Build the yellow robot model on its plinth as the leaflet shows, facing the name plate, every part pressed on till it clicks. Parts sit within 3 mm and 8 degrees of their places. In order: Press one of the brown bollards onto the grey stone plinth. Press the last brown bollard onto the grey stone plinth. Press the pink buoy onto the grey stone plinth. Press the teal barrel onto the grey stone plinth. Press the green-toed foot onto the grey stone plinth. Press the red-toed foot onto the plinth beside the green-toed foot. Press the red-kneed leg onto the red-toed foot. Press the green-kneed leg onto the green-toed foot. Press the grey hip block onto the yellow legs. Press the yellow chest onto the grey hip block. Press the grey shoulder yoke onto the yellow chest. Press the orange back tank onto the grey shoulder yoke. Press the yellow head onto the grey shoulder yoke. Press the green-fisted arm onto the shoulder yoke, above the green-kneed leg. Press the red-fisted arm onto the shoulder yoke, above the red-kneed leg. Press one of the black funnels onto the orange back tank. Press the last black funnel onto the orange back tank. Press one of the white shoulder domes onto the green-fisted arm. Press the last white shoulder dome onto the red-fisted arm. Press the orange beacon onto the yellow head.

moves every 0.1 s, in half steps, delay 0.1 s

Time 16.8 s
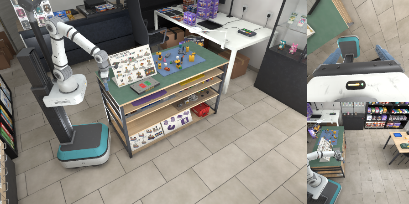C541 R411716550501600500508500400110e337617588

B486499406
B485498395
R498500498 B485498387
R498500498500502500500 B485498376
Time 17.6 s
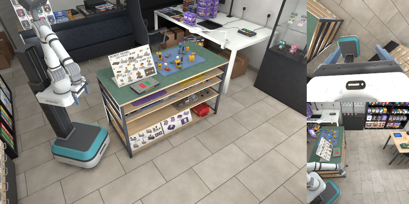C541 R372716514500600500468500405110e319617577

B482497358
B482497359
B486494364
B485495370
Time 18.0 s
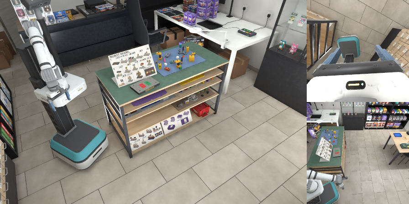C541 R340715498501600499445499417110e306617573

B482499381
B484495390
B486492398
R503508488 B483496406
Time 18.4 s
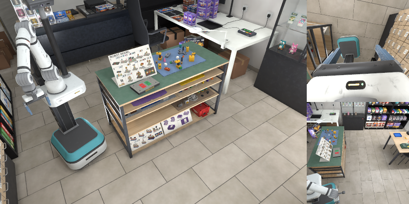C541 R310716489500600499427500432110e294617571

B485494412
B488490424
R499508488 B489492430
B490493440
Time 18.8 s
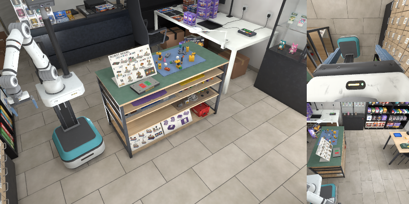C541 R287717489500600500416500446110e284617573

B494490452
R500504494 B496490463
R502502496500498500500
B500490485
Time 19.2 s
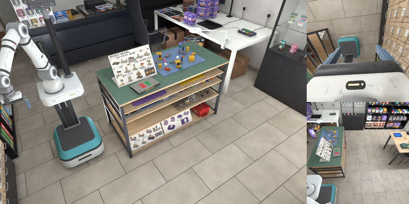C541 R279716490500600500413500451110e281617574

R502500500 B502490491
B504490497
B507490501
B510490505
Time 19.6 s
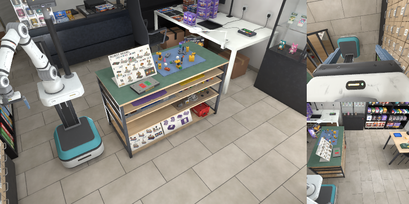C541 R277716489500600499412500452110e280617573

B512490510
B513490514
B516490518
B518490521
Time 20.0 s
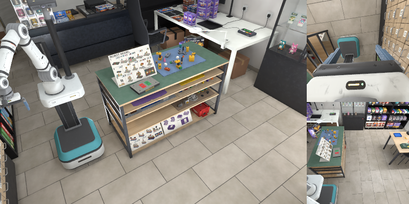C541 R279716484500600499412500453110e283617568

B520491526
B522491530
B525492535
B526493540
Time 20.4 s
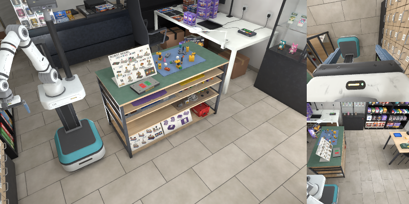C541 R284716477500600499412500452110e287617560

R502500498 B528493545
B530494546
B532495549
B534496552
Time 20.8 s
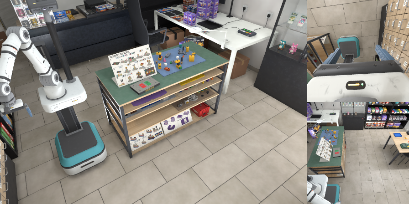C541 R292716468500600499413500450110e292617553

B536498553
B538499553
B539500552
B541501551
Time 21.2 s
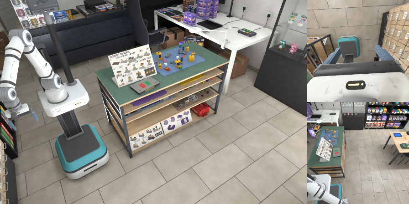C541 R307716456500600499416500445110e302617541

B542502549
R502500500 B544503548
B545504548
B547504546
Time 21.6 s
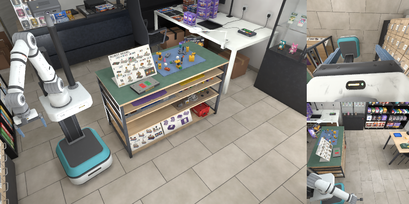C541 R326716444500600499421500439110e314617529

B548505544
B550506539
B552507538
B553507536
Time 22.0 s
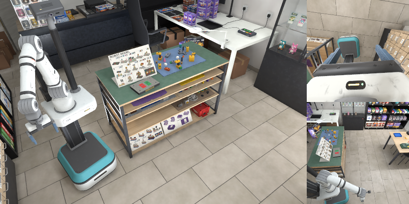C541 R349716431500600499427500432110e329617515

B554507532
B554507528
B555507524
R500500500 B556507522
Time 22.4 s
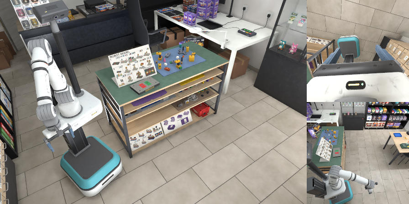C541 R376716420500600499434500425110e348617501

B557507521
B559507521
B560507522
B562507523
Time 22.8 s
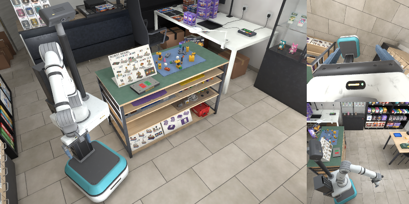C541 R403716409500600499440500420110e368617488

B562507523
B563507525
B563507524
B564507525
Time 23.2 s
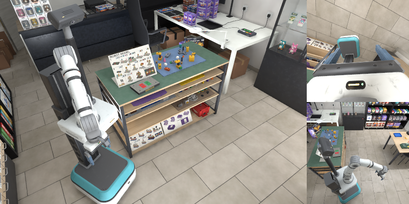C541 R432716400500600499447500415110e391617476

B565508525
B565508525
B565508526
B566508526
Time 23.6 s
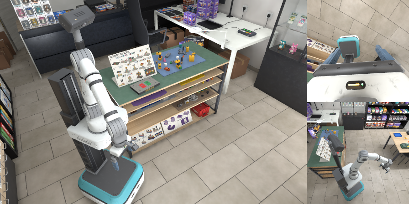C541 R462716393500600499454500411110e415617465

B566508525
B566508525
B567508526
B567509525
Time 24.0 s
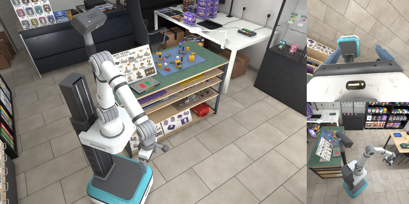C541 R494716389501600500462500407110e440617457

B567508525
B566509526
B566509525
B565509524
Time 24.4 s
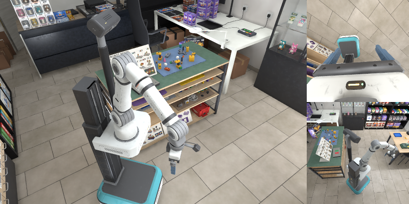C541 R526716388501600500471500404110e467617450

B565509524
B564509525
B563509524
B563510524
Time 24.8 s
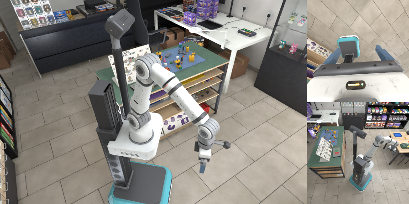C541 R561716389501600500480500402110e499617446

B562510524
B561510524
B559510523
R498500500 B559510522
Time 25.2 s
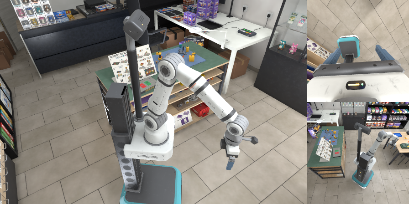C541 R587716393501600500487500401110e518617444

B557510521
B556510521
B555510519
B554511518
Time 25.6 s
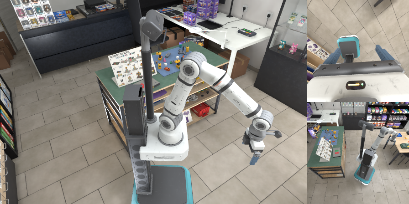C541 R618716400501600500496500400110e548617445

R500500500 B553511518
B551511518
B550511517
B547511516
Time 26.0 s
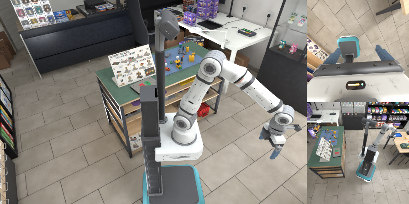C541 R640716406501600500502500400110e565617447

B545511515
B544511513
B543511512
B541511512
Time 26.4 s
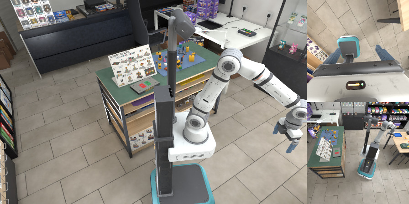C541 R662716414501600500509500400110e584617450

B539511510
B537511509
R500500500 B536512507
B533512506
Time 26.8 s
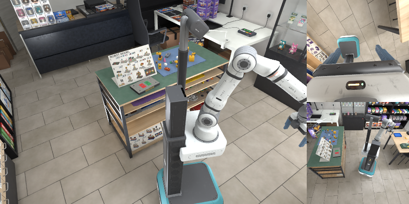C541 R681716422501600500514500401110e601617454

B531512506
B529512504
B528512503
B525512502
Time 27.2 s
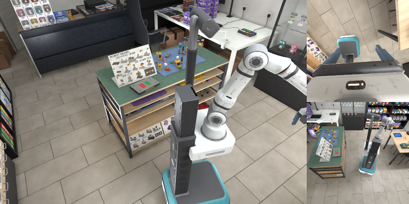C541 R696716430501600500519500402110e615617458

B523512501
B521512500
B519512498
B517513497
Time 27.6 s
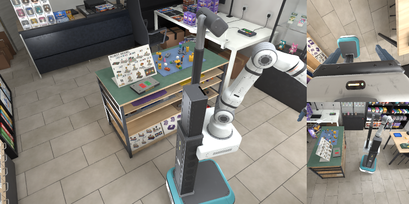C541 R708716437501600500523500403110e628617462

B514513495
B512513493
B510513493
B508513493
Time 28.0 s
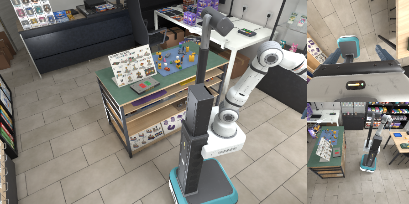C541 R714716440501600500525500403110e633617463

B506513494
B503513495
B501513495
hold
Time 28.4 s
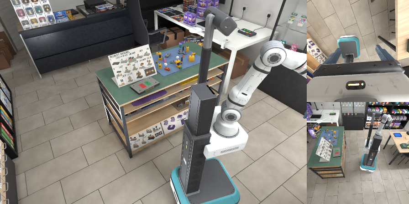C541 R718716441501600500525500403110e637617464

B498513497
B500513502
B503513509
B506513517
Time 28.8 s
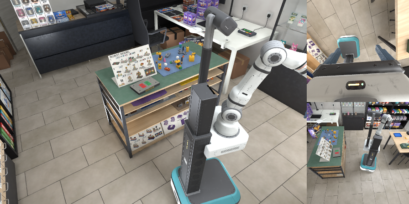C541 R719716442501600500525500403110e638617465

B509513525
R500500502 B512514532
B516514537
B519514542
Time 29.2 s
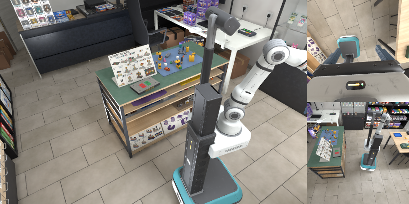C541 R726716453501600500532500405110e643617469

B522514548
B525515554
B528515562
R500500502 B530516568
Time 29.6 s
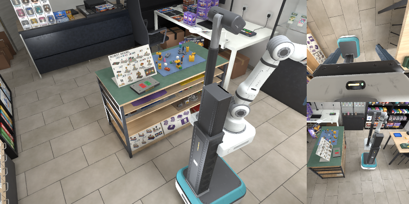C541 R737716473501600500545500410110e652617478

B533517574
B535518581
B537518587
R500500500 B539520588
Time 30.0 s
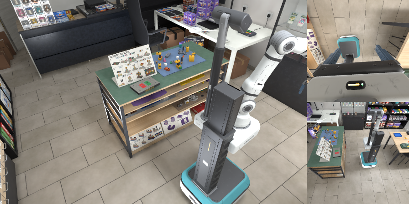C541 R747716504501600500561500421110e663617492

B542522590
B544523595
B545524600
B548528600
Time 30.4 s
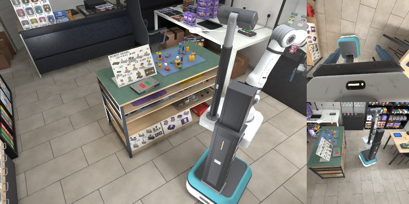C541 R752716542501600500578500437110e673617510

B551530602
B547525600
B549528597
B553534584
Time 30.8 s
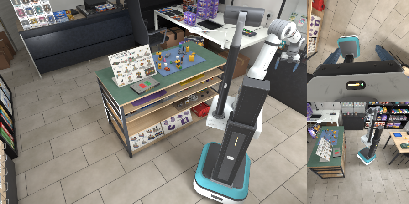C541 R746716586500600501592500461110e678617535

B551530587
B550530590
B552535582
B546533587
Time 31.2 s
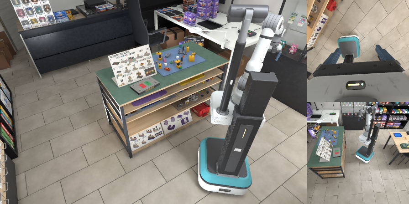C541 R730716628500600501599500484110e676617561

B543533591
B545539578
B543540576
B539536576
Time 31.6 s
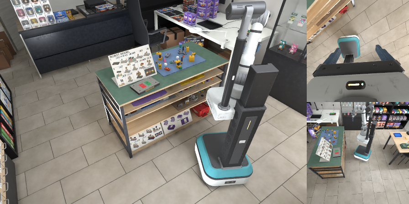C541 R704716663501600500600499508110e670617584

B539541568
B536543563
B530540562
B528543556
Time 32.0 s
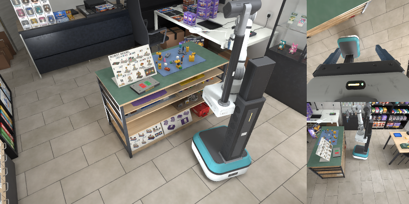C541 R679716686500600500596500529110e661617603

B525546545
B520545544
B517546538
B515548527
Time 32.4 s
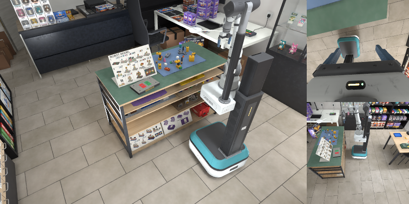C541 R660716699500600501591500542110e652617615

B511548522
R504500498 B507548516
B504550507
B500550499
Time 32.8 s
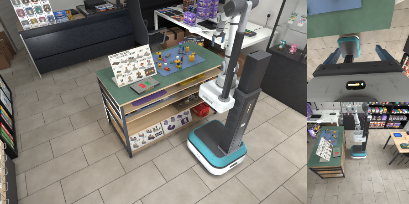C541 R647716705500600501587500549110e646617621

R502500500
hold
hold
hold
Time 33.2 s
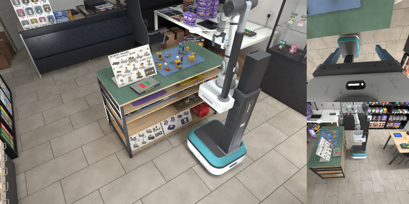C541 R649716705500600501588500547110e646617622

hold
hold
B503500500
B510500501
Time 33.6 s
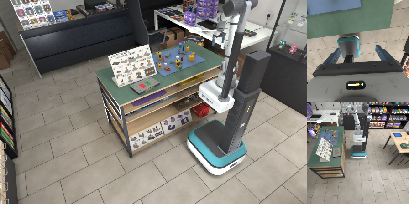C541 R649716705500600501588500548110e646617622

B520500503
B529501510
B539500502
B545499499
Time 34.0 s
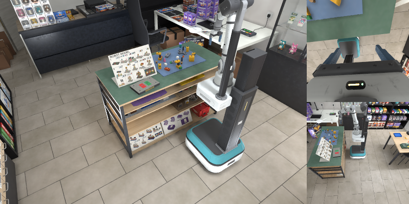C541 R642716713500600501587500549110e642617628

B548499500
B548499502
B545499504
B540499505
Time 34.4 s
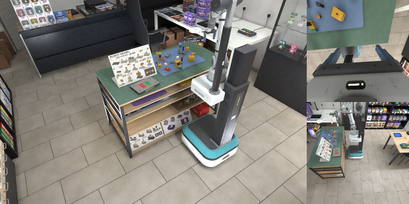C541 R632716730500600501587500549110e632617644

B531500505
B520500504
hold
hold
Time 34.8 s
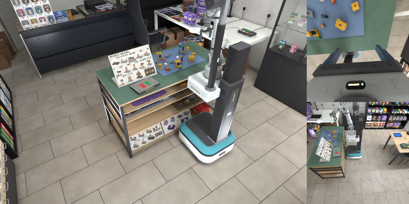C541 R626716739500600501587500550110e626617655

hold
hold
hold
hold
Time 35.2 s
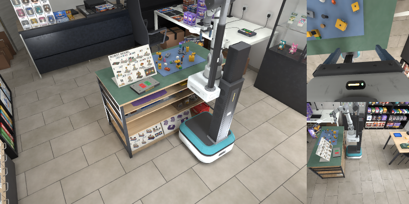C541 R626716739500600501587500550110e625617656

R480488495500504500460 B500500500
R456482490500508500460
R423490482500514500460
R399510475500518500460
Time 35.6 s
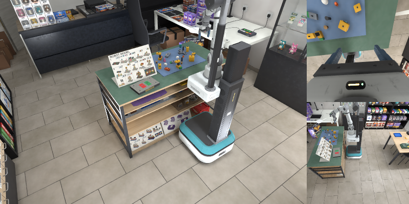C541 R618714737500600501589500545093e624616653

R387530474500520500460
R385544474500520500460
R389556474500520502468
R393564474500520502500
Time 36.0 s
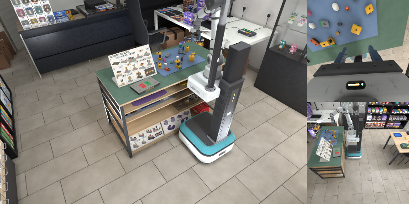C541 R598720733501600501594499534062e619616654

R399574475500518502500
R405582477500516502500
R417594480500514502500
R429600482500514502500
